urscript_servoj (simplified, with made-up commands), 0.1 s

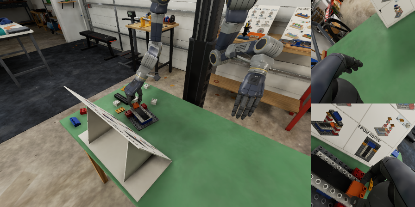R joints 24 8 -58 90 -22 -69 51, 464 -78 58, 1 -2 -100, 98 -20 2, 15, tips 20 26 124, 16 66 125, 6 45 63, -10 43 56, -22 41 51. L joints 24 -14 31 125 33 -86 -41, 289 371 164, 0 0 -100, -99 -11 0, 96, tips 15 12 123, 21 -106 124, 4 -106 125, -13 -107 122, -28 -104 102. Torso joints 661. Base. Camera 855 416 563, -58 -51 -63, -65 76 -2
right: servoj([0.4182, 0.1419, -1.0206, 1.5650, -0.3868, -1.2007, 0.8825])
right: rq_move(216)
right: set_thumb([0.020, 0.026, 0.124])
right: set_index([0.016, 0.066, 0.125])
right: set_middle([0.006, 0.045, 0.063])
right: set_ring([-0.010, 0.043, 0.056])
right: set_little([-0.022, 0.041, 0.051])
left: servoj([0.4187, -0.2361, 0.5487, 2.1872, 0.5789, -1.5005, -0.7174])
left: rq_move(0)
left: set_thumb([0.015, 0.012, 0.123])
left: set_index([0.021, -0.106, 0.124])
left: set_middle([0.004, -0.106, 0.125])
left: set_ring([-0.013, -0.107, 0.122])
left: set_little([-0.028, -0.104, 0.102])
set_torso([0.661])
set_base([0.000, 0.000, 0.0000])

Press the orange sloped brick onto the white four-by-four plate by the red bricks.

right: servoj([0.4567, 0.1216, -1.0163, 1.5726, -0.3426, -1.1355, 0.7495])
right: rq_move(254)
right: set_thumb([0.019, 0.045, 0.119])
right: set_index([0.018, 0.048, 0.119])
right: set_ring([-0.010, 0.044, 0.055])
right: set_little([-0.021, 0.041, 0.051])
set_base([0.000, 0.000, 0.0002])
